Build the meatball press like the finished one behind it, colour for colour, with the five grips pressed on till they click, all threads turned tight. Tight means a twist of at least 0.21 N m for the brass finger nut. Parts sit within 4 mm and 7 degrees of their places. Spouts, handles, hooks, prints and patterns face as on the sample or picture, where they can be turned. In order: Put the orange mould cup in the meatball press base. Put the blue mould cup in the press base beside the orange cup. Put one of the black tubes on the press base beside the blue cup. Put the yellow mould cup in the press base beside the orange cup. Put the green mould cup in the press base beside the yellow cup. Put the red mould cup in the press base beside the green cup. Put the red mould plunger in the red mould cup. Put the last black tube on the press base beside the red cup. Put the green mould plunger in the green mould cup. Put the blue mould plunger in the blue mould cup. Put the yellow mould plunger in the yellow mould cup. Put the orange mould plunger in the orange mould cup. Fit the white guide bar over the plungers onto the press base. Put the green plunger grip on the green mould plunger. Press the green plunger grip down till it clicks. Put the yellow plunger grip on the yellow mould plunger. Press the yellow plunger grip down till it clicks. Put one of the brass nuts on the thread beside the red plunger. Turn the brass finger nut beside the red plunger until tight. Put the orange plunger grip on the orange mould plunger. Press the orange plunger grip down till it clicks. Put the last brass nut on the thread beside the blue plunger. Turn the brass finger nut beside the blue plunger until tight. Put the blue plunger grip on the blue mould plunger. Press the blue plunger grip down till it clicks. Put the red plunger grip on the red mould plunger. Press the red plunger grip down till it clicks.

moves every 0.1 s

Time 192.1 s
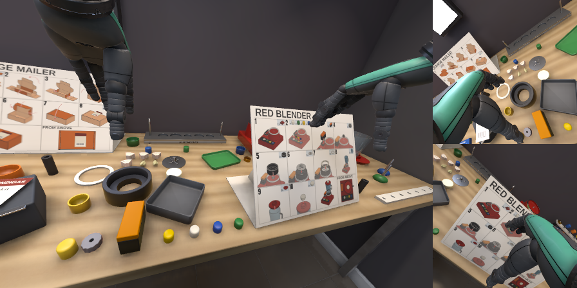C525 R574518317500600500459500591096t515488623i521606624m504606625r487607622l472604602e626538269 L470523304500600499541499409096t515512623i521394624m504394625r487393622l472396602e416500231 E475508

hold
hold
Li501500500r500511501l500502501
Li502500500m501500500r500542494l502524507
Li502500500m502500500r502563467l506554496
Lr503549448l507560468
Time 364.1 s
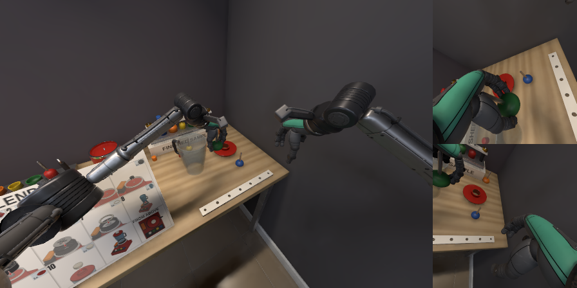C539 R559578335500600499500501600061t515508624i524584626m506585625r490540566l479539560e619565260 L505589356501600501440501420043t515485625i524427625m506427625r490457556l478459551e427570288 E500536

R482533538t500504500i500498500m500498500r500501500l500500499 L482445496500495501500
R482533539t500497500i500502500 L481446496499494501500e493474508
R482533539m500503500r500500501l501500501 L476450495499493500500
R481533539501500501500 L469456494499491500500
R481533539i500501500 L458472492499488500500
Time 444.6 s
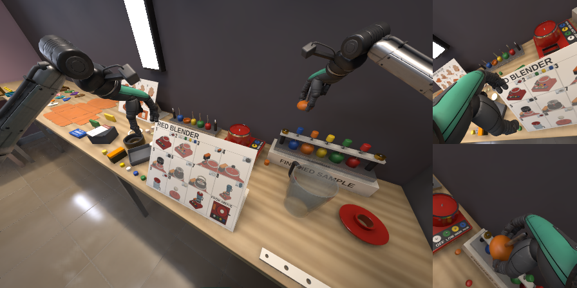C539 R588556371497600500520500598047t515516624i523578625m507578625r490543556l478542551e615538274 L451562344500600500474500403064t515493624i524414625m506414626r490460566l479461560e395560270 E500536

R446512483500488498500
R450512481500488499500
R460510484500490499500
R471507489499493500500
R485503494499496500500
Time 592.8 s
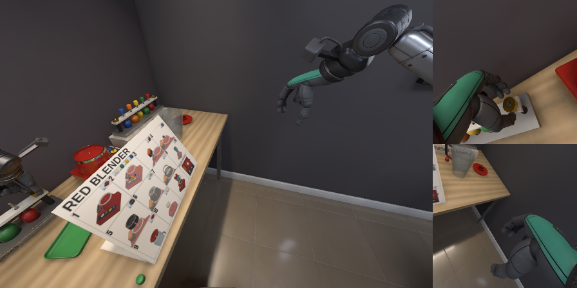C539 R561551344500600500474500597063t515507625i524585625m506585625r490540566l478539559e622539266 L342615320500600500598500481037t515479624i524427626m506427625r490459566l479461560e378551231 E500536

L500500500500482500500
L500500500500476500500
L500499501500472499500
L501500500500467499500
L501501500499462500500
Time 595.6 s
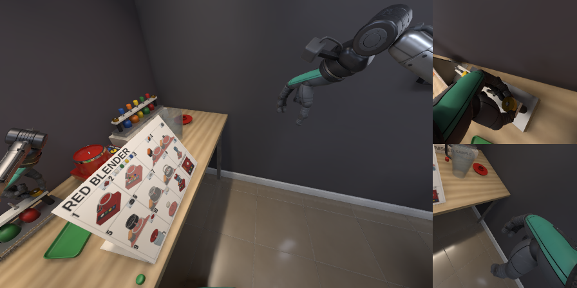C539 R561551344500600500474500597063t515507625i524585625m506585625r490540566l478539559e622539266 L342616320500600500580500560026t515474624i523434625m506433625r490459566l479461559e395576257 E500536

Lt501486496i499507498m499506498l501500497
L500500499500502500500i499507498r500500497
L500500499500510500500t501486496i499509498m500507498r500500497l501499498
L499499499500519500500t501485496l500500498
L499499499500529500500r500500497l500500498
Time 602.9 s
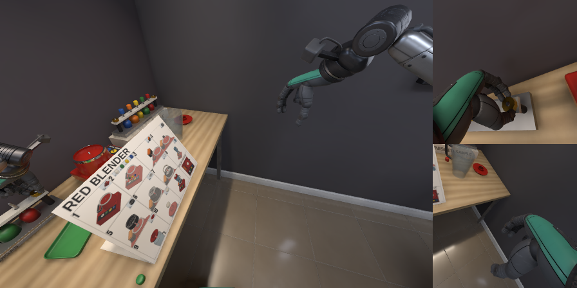C539 R561552344500600500474500597063t515507625i524585625m506585625r490540566l478539559e622539266 L342616321500600500600500494023t516473624i524435625m506436625r490459558l479459553e386572237 E500536

L500499499501528501500
L499499499500528501500r499499499l500499498
L499499499500528500500
L499500499500528500500
L499500499501528500500t499484496i499508498r500499499
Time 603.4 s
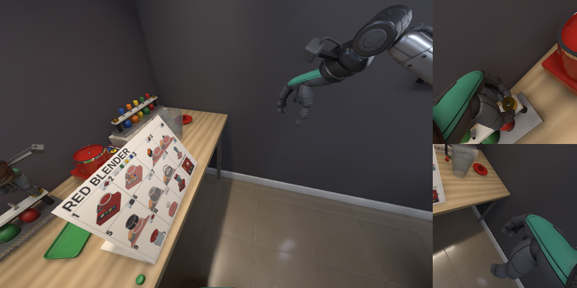C539 R561552344500600500474500597063t515507625i524585625m506585625r490540566l478539559e622539266 L342616320500600500588500453023t517473624i524434625m505436625r490458557l478458551e384569225 E500536

L499500499501529500500
L499500499500529500500
L499500499500530500500
L499500499500530500500
L499500499501530500500
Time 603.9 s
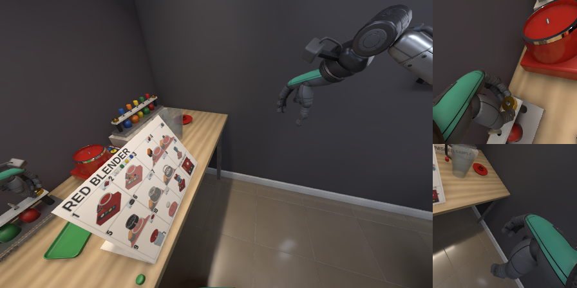C539 R561552344500600500474500597063t515507625i524585625m506585625r490540566l478539559e622539266 L342616320500600500549500413022t516472624i524434625m505436625r490458556l478458551e384569220 E500536

L499500499501529500500
L499500499500529500500
L499500499500529500500t498486496i499509498m501507498r500499500e496493510
L500500499500529500500
L500500499500525500500
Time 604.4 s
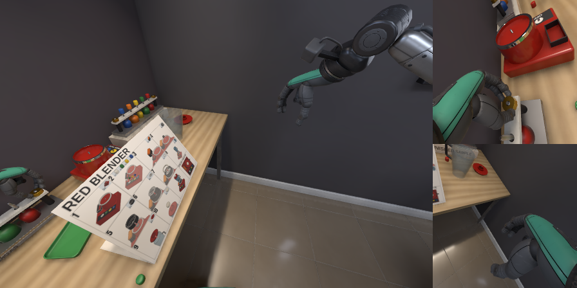C539 R561551344500600500474500597063t515507625i524585625m506585625r490540566l478539559e622539266 L342616320499600500502500400022t516472624i525434626m506435625r490457556l478458551e382566223 E500536

L500501499500520500500t498488497i498508498m500506498
L500501499500511499500t499495499i499503499m500503499
Lt500501500i500499500m500499500
L500500499500495500500t500501500
L500499499500489500500t500502500i500499500m500498500
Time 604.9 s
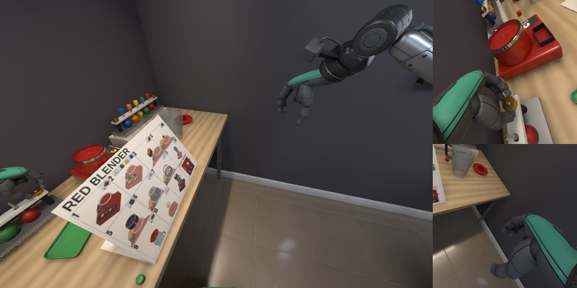C539 R561551344500600500474500597063t515507625i524585625m506585625r490540566l478539559e622539266 L342616320500600500493500400026t516474624i525432626m506434625r490457556l478458551e382565227 E500536

L500499499500481500500t500502500i500498500m500498500
L500498500500476500500t500504500i500496500m500495500
L500498500500472500500t499504500i500496500m500495500r500500503l500501501
L500498500500472500500i499497500r500502506l501502505
L500500500500471500500t499502500i499499500r500504505l500501504
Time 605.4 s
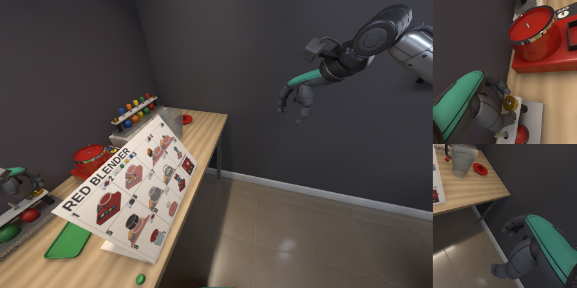C539 R561551344500600500474500597063t515507625i524585625m506585625r490540566l478539559e622539266 L342616320500600500535500406036t516478624i524427626m506428625r490458560l479460554e383566220 E500536

L500500500500470500500r500502505l500501506
L500500500500470499500r500501504l500501504e498496501
L500499500500470499500r500499503l501501504
L500500501500470500500r500500502
L500501501500471500500
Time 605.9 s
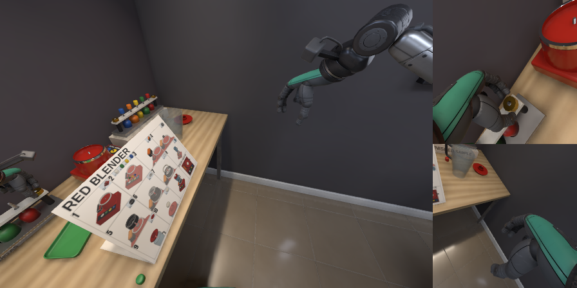C539 R561551344500600500474500597063t515507625i524585625m506585625r490540566l478539559e622539266 L342616320500600500573500432036t515479624i524427626m506427625r490460565l479461559e382565221 E500536

L500501500500475500500
L500501500500480500500
L501501500500488500500
hold
hold
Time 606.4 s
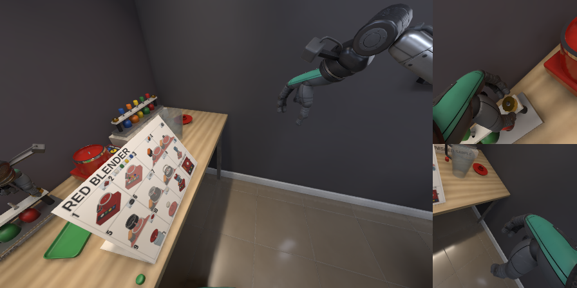C539 R561551344500600500474500597063t515507625i524585625m506585625r490540566l478539559e622539266 L342616320500600500590500455036t515479624i524427626m506427625r490460566l479461560e382565225 E500536

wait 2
L500500500
Lt500498500i500504500m500503500
Lt500495500i500506500m500505500
Li500506500m500505500
Lt500496500i500505500m500505500
L500500501t500497499i500502499m500501499
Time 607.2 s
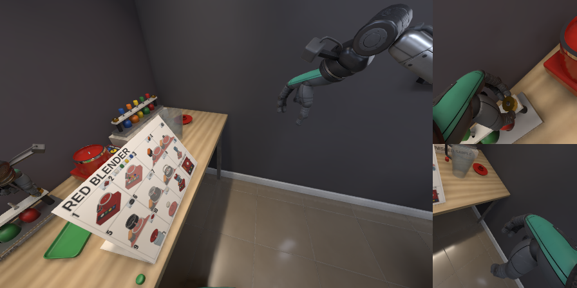C539 R561551344500600500474500597063t515507625i524585625m506585625r490540566l478539559e622539266 L342616320500600500589500455028t515476624i524433626m506433626r490460566l479461560e382565225 E500536

L500500501t500492498i499504498m500502498r500499498l500499498
L500500501500501499500t501489497i499505498m500503498r500500497l501500497
L500499500500506500500r500500497l501500497
L499498500500512500500t502487497i500506499m500504499r500500497l501500498
L499498500500520500500t502486497i500507499m500504499r500500497l500500498
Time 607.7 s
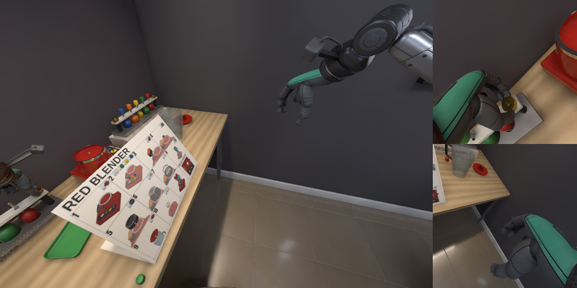C539 R561551344500600500474500597063t515507625i524585625m506585625r490540566l478539559e622539266 L342616320500600500586500448024t516474624i523435625m506436624r490460562l479461556e382565224 E500536

L499498500500526500500t501485496i499508498m500505499r500500497l500500498
L500498500501529500500m500504499r500500497l500500498
L500499500501530500500t499484496i499510498m500505499r500499497l500499498
L500499500501530500500l500499498
L501499500500530501500i499511497r500499498l500499498
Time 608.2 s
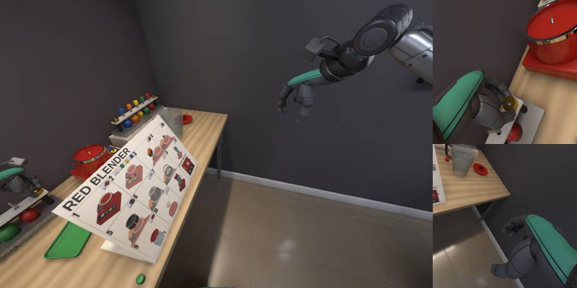C539 R561551344500600500474500597063t515507625i524585625m506585625r490540566l478539559e622539266 L342616320501600500557500418022t517473624i524434626m506438624r490459558l479460553e383566220 E500536

L501499501500530501500
L502499501500530500500e497494507
L502499500500530500500t496486496i499511497m500503499r499499499l500499499
L502500500500529500500
L502500500500525500500
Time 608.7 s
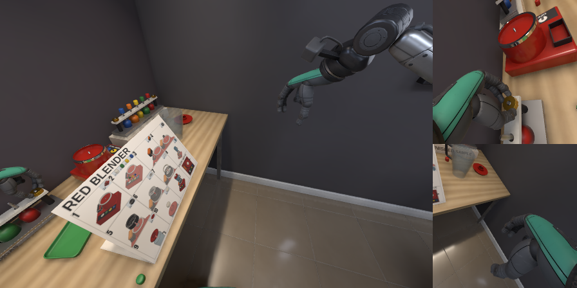C539 R561551344500600500474500597063t515507625i524585625m506585625r490540566l478539559e622539266 L342616321500600500506500400022t519473624i524434626m505438624r490458556l478458551e382564223 E500536

L502501500500519500500t495490497i499507498m501502499r500499500
L502501500500511500500t498497499i499502499m501501499
L503501499500503500500t499500500i500499500m500499500r500501500
L503499499499495500500t499501500i500499500m500498500r500501500
L502499499499487500500t499501500i500498500m500498500
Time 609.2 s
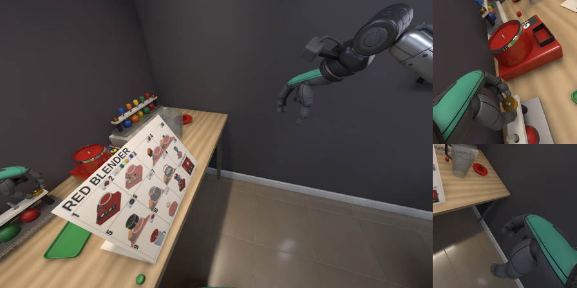C539 R561551344500600500474500597063t515507625i524585625m506585625r490540566l478539559e622539266 L342616321500600500492500400025t519475624i524433626m505436625r490459556l478458551e381564226 E500536

L501498499499479500500t500502500i500497500m500498500
L500498499500473500500t500505500i500493500m500494500r500500502l500501501
L500498499500471500500t498504500i500495500m501493500r500501504l501502503
L500499500500470500500t497502500l501502505e500497491
L500500500500469499500i499500500r500501506l500501503
